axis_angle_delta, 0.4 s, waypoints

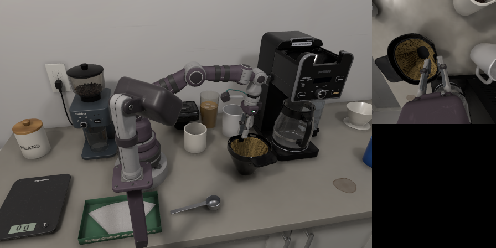R 340 1 127, -12 -2 -99, -16 99 0, 15. Camera 32 -668 601, 15 84 -53, 98 -17 0

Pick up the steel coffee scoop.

position: -1.4 -1.2 1.6; gripper: 2.1
